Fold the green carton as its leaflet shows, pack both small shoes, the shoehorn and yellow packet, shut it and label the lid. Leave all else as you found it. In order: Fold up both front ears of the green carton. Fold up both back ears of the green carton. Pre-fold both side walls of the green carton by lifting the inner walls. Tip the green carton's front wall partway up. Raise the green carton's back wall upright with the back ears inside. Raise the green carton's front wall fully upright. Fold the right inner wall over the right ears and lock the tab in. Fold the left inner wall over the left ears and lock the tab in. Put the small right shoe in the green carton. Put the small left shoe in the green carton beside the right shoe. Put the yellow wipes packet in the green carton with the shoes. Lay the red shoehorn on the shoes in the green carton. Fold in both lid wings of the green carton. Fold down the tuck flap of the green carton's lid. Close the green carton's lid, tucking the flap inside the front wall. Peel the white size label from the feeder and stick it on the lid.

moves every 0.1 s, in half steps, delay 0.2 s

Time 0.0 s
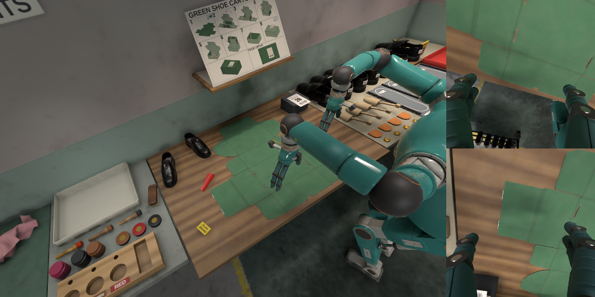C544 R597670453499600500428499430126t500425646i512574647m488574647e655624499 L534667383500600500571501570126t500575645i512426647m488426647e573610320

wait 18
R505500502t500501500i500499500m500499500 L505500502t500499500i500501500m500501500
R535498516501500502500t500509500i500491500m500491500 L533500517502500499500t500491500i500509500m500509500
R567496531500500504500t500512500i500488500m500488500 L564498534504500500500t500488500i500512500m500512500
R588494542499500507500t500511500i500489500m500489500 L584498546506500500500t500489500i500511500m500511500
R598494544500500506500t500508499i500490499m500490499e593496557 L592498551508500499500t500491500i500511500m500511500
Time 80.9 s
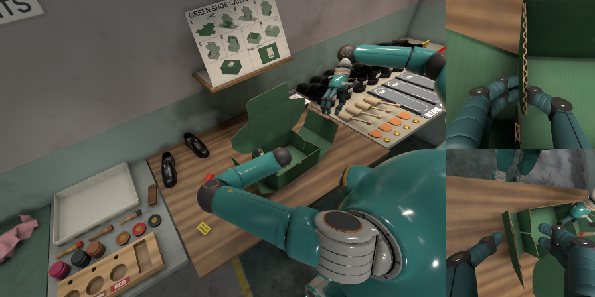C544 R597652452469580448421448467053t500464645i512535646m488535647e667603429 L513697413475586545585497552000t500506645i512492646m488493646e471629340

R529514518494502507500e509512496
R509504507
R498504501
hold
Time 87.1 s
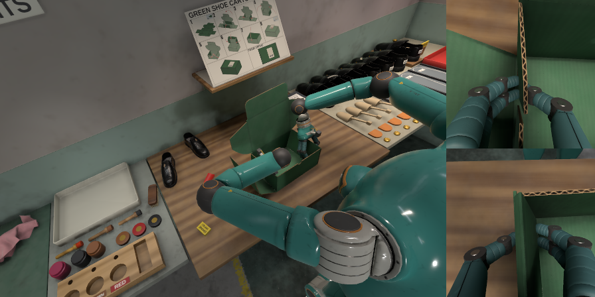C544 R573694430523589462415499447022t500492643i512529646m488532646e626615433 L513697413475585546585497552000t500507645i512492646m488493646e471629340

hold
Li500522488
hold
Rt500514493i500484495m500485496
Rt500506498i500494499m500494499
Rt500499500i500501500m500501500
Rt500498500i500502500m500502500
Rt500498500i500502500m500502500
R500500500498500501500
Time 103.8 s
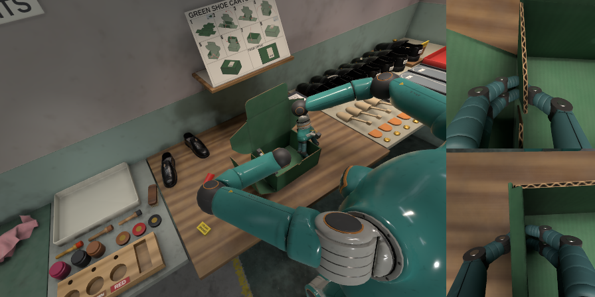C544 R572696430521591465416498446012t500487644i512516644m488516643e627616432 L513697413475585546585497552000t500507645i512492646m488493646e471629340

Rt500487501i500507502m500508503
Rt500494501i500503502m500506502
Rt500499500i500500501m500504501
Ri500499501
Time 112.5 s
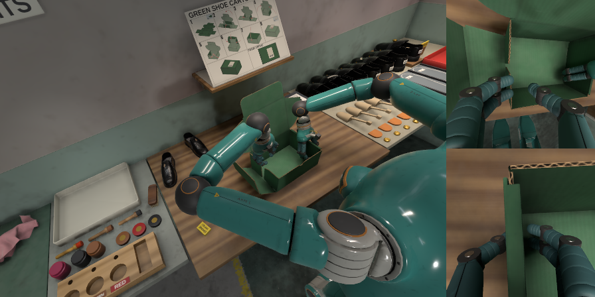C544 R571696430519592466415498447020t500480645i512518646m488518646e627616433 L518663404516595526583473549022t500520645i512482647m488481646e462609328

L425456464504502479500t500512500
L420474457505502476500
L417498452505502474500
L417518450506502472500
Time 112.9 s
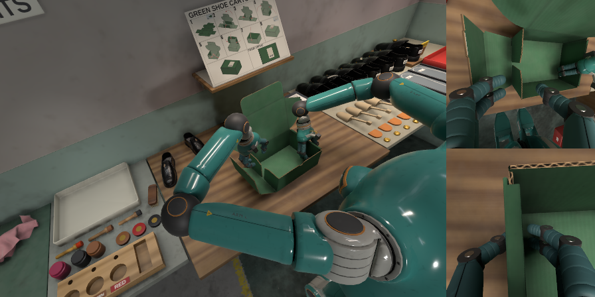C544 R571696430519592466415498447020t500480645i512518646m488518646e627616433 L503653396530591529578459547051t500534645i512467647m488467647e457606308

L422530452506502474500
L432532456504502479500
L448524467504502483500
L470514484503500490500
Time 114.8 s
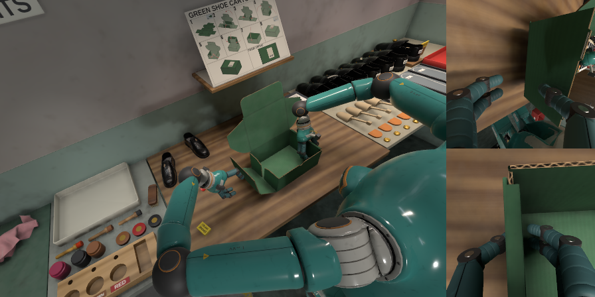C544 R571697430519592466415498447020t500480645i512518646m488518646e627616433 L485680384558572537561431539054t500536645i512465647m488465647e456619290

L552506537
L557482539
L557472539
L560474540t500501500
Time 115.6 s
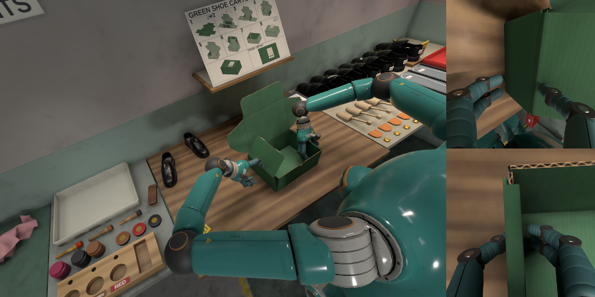C544 R571697430519592466415498447020t500480645i512518646m488518646e627616433 L509678399560570538559429538054t500536645i512465647m488465647e457625305

L545504536489498526500e513470573
L528510527488500533500
L515516520487498536500t500502501
L507520517489496537500
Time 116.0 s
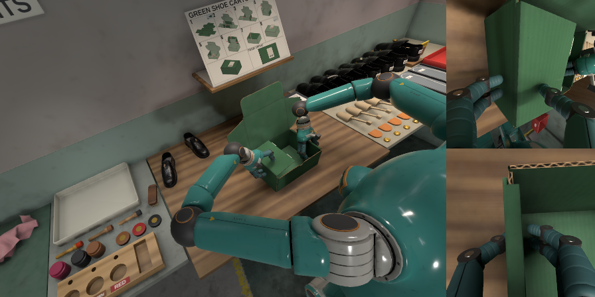C544 R571697430519592466415498447020t500480645i512518646m488518646e627616433 L519678406547582533570443543053t500535645i512465647m488465647e460620320

L502522516494496537500
L501526517496496538500
L499528518498496538500
L497528519500494537500
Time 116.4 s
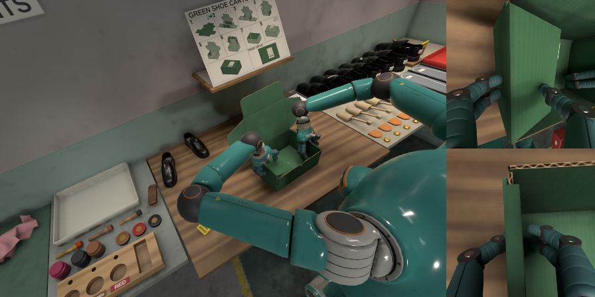C544 R571697430519592466415498447020t500480645i512518646m488518646e627616433 L519682408522593530581466547055t500537646i512465647m488465647e464616331

L493528520504492537500m500501500
L489528522509492537500
L488528522510492535500
L486532523514494529500
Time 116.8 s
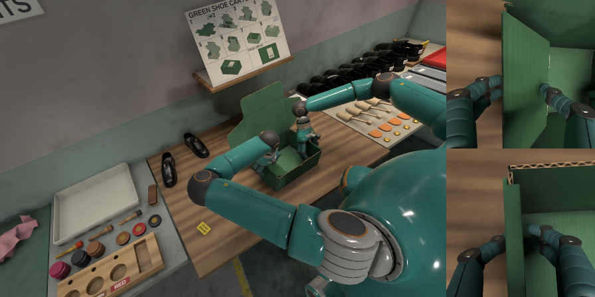C544 R571697430519592466415498447020t500480645i512518646m488518646e627616433 L518687412494594534585487551056t500537646i512465647m488465647e469616341

L484538524517498519500t500499500
L489528515511500511500
hold
Lt500499499
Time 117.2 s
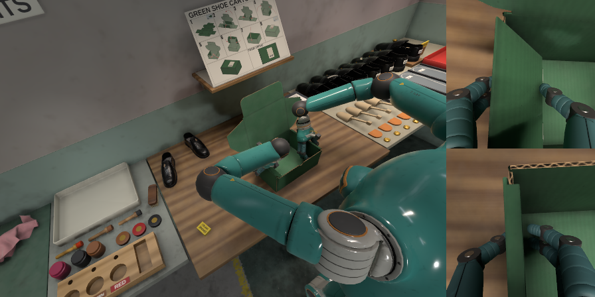C544 R571697430519592466415498447020t500480645i512518646m488518646e627616433 L515692416479588542585495552055t500537646i512465647m488465647e473620345

L499504503
Li500504500m500504500
L496506502i500505500m500505500
L496506502498498501500t500500501i500505500m500505500
L496504500i500505500m500505500
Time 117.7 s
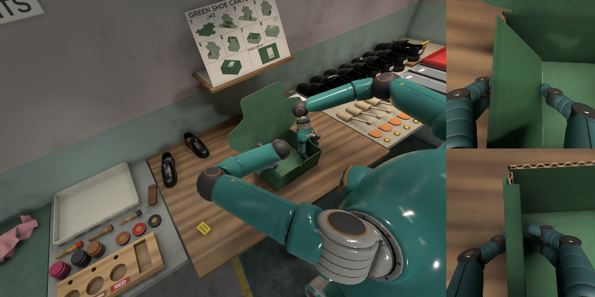C544 R571697430519592466415498447020t500480645i512518646m488518646e627616433 L515693416479588543585495552054t500537645i512466647m488466647e473620344

L496504502i500505500m500505500
L494504500498500501500i500505500m500499500
L494506500i500501500m500501500
L494506502499498503500t500489497i500507498m500507498
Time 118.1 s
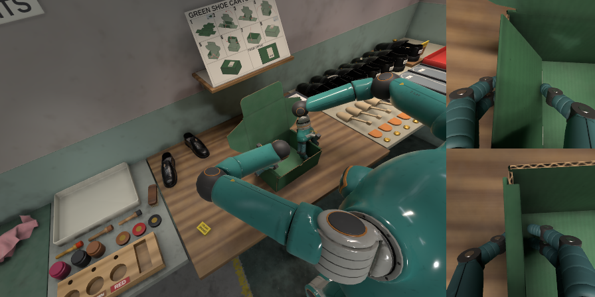C544 R571697430519592466415498447020t500480645i512518646m488518646e627616433 L514693415478588542585496552050t500538646i512471647m488471647e472620344

L494506502t500478495i500513496m500516496
L494504500t500472492i500518494m500520494
L496502500498500501500t500477493i500516495
L498502501498500501500t500477493i500519495m500518495
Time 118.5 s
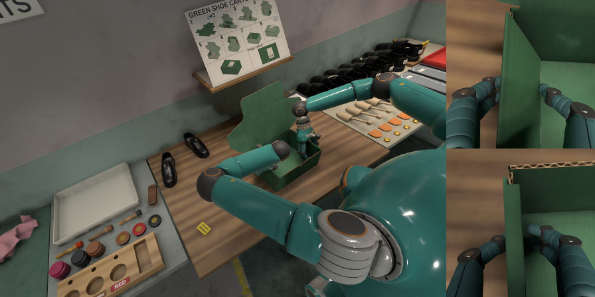C544 R571697430519592466415498447020t500480645i512518646m488518646e627616433 L513694415477588541585497553037t500531645i512477645m488477645e472621344

L498502501498498501500t500478492m500517495
L497502499i500517495
L498502501500500500500t500478491i500516495m500516495
L498502501500500500500t500477491
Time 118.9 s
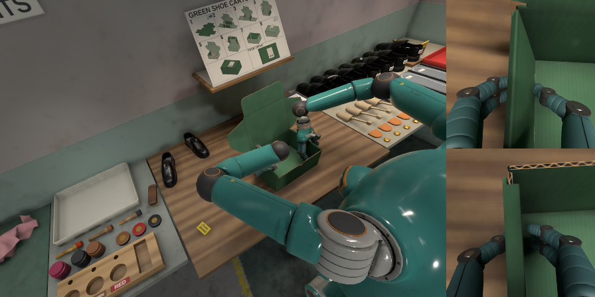C544 R571697430519592466415498447020t500480645i512518646m488518646e627616433 L512694414475588540584499554026t500525644i512483644m488483644e472621344

L498502501498498501500
L497502499m500514496
hold
L496502500500498500500
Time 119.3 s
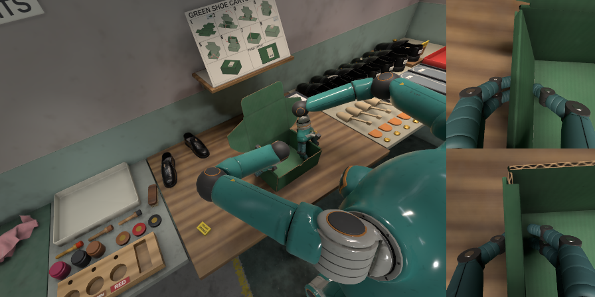C544 R571697430519592466415498447020t500480645i512518646m488518646e627616433 L512694414474588539584501554023t500525644i512485644m488485644e473621345

Lt500476491i500514496
hold
hold
Lt500475490i500514495m500514495
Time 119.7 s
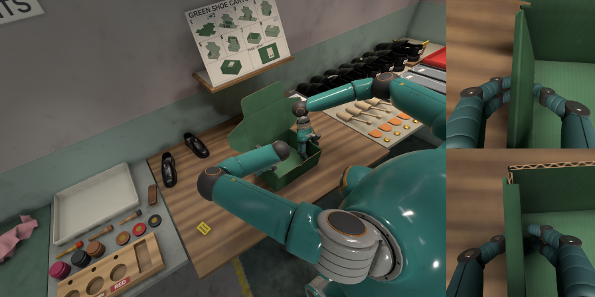C544 R571697430519592466415498447020t500480645i512518646m488518646e627616433 L512694414473588539584501555022t500525645i512486645m488486644e473621345

hold
Lt500481493i500511496m500511497
Lt500493498i500504499m500503499
Lt500501500i500499500m500499500
L498502501t500502500i500497500m500497500
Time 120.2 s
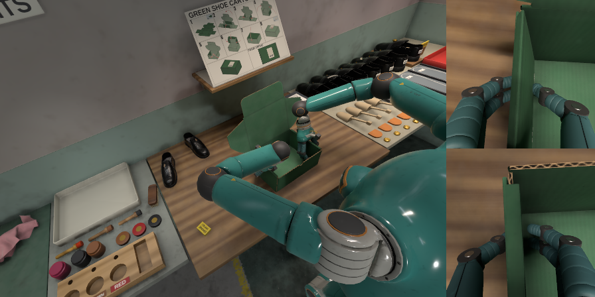C544 R571697430519592466415498447020t500480645i512518646m488518646e627616433 L511694414473588539584502555022t500525645i512487645m488486645e473621345

hold
Lt500499499
hold
L496504502t500497499
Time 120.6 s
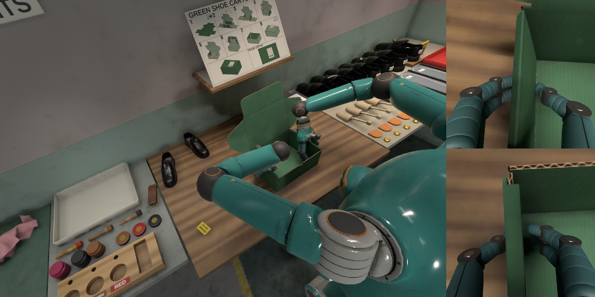C544 R571697430519592466415498447020t500480645i512518646m488518646e627616433 L512694413473588539584501555029t500530646i512484645m488484645e473621345

L496506502
L497508503t500496499
L497512503498500501500t500495499
L496516502
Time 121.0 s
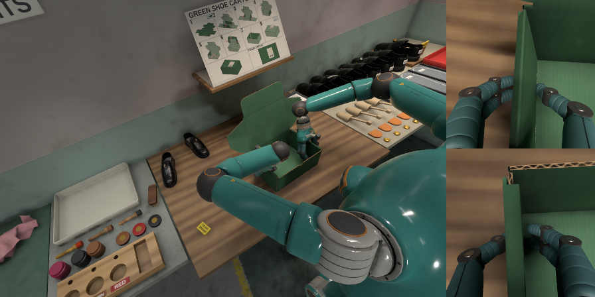C544 R571697430519592466415498447020t500480645i512518646m488518646e627616433 L511694413473588539584501555030t500530645i512484645m488483645e473621344

L496518502
L496522502
L496524502t500497500
L496524500t500498500
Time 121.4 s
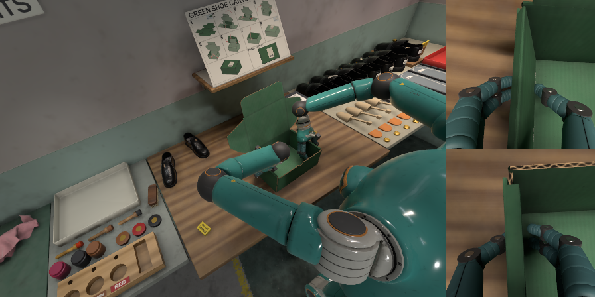C544 R571697430519592466415498447020t500480645i512518646m488518646e627616432 L512695414473588539584501555027t500527644i512484645m488483645e473621345

hold
Lt500499500
hold
Lt500501501i500500502m500500502
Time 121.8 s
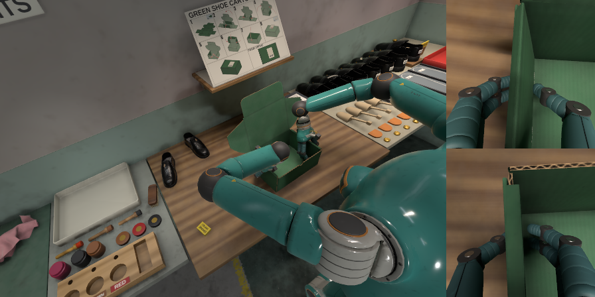C544 R571697430519592466415498447020t500480645i512518646m488518646e627616432 L512696413474589538584501555026t500526644i512483645m488483645e473621345

L494524500t500502501i500501502m500501502
L494526500
L494528500i500504500m500504500
L492530501i500505500m500505500
L492532501t500498500i500501500m500501500
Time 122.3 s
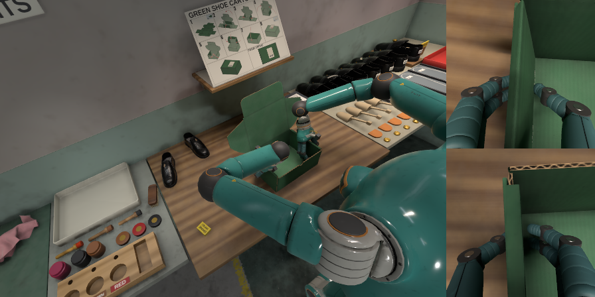C544 R571697430519592466415498447020t500480645i512518646m488518646e627616432 L512696413474589537583501555028t500528645i512484647m488484647e473622345

Lt500496499i500502499m500502499
L494534502
hold
L492532501
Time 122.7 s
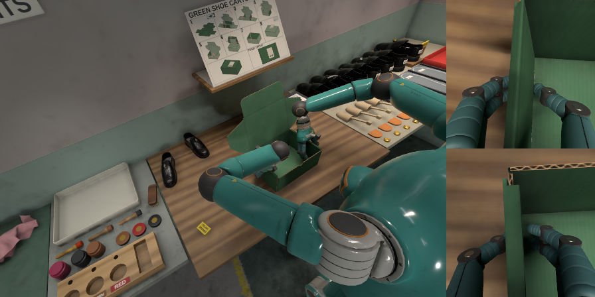C544 R571696430519592466415498447020t500480645i512518646m488518646e627616432 L512696413474589537583502555025t500526645i512484647m488484647e473622345

Lt500499500
hold
L492530501
L491522499
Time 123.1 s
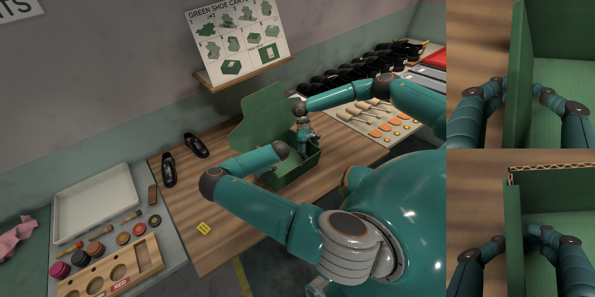C544 R571696430519592466415498447020t500480645i512518646m488518646e627616432 L512696413474589536583502555025t500526645i512484646m488484646e473622345

L489514500
L489508500i500503499m500503499e493496492
L491504499t500498499
L492504501
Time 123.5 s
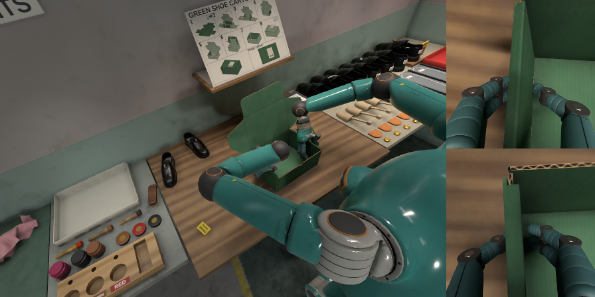C544 R571697430519592466415498447020t500480645i512518646m488518646e627616433 L512696413473589537583502555025t500527645i512485646m488485646e473621346

L492508501t500496499i500501500m500501500
L494512500
L494518500
L494522500i500501500
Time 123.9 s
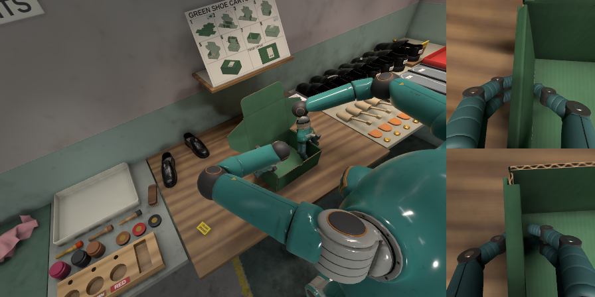C544 R571696430519592466416498447020t500480645i512518646m488518646e627616433 L511695413473589537583502556024t500527645i512486646m488486646e473620345

L494526500i500502500m500502500
L491530499t500498500
L491534499
L491534499
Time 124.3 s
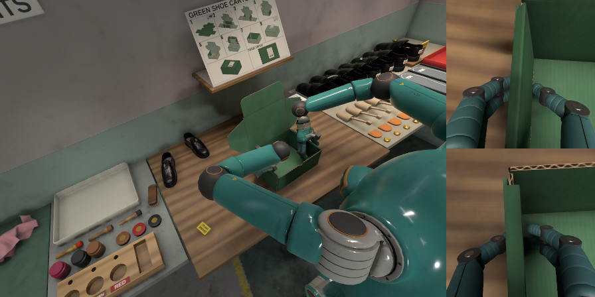C544 R571696430519592466416498447020t500480645i512518646m488518646e627616432 L512696413473589537583502556023t500525645i512486646m488486646e473621346

hold
hold
Lm500502499
Lt500497499i500503499m500503499
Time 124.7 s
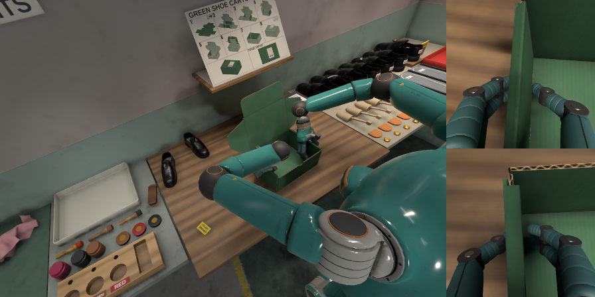C544 R571696430519592466415498447020t500480645i512518646m488518646e626616432 L512696413473589536583502556022t500525645i512486647m488486647e474621346

Lt500490497i500509497m500509497
Lt500481493i500515494m500516494
Lt500478491i500519492m500519492
hold
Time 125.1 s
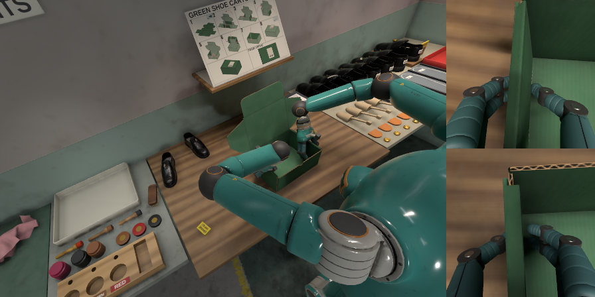C544 R571696430519592466415498447020t500480645i512518646m488518646e627616433 L511696413473589536583503556016t500519644i512487646m488487646e474621346

Lt500483492i500520491m500520491
hold
Lt500485493i500519492
Lm500519492
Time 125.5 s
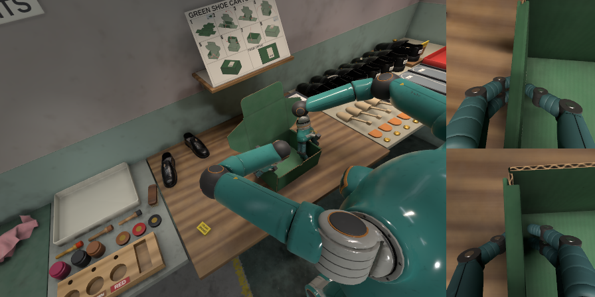C544 R571696430519592466415498447020t500480645i512518646m488518646e627616433 L511696413471589534582505557007t500513642i512489645m488489646e474621347

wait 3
Lt500491496i500515494m500515494
Lt500495497i500512495m500512495
L494532502t500497498i500510496m500510496
Lt500499499i500508497m500509497
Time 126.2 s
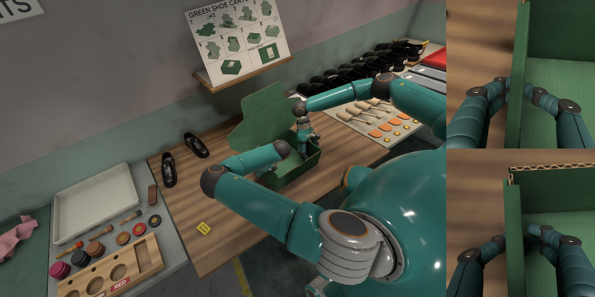C544 R571696430519592466415498447020t500480645i512518646m488518646e627616433 L511696413470589534582505557006t500513643i512490646m488489646e474621347

Lt500499500i500507498m500508498
Lt500499500i500507498m500507498
L494534500t500500499i500507498
Lt500500499i500507498m500507498
